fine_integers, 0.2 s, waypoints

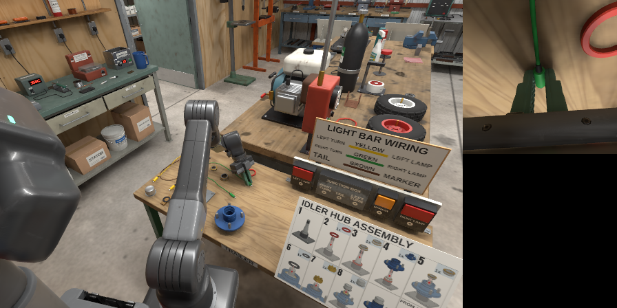R 643 -87 15, -26 -36 -90, 81 -59 1, 12. Base. Camera -212 -215 852, 77 19 -61, 21 -98 -4
64328,-8691,1545,25585,12996,-5938,1158,0,0,0

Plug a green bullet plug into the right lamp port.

64329,-8670,2205,25586,12995,-5938,0,1,6,-1
